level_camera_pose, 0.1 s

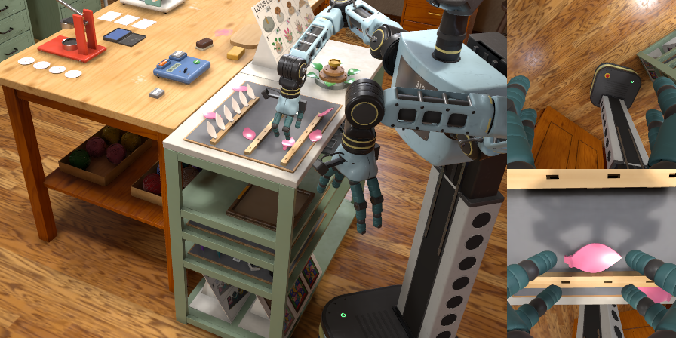R 134 1005 1580, 0 100 0, 44 0 90, 58, tips 19 -37 119, 19 37 119, -19 37 119, -19 -37 119. L 203 729 895, 0 100 0, -48 0 88, 112, tips 19 66 131, 19 -66 131, -19 -66 131, -19 66 131. Base. Camera 1918, 2 59 81, 100 -3 0
R533751645500600500544500590058t500500500i500500500m500500500r500500500 L551682474500600500452500588112t500500500i500500500m500500500r500500500 B500500500

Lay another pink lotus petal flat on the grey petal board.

R533756645500600500544500590059t500500501i500501501m500501501r500500499
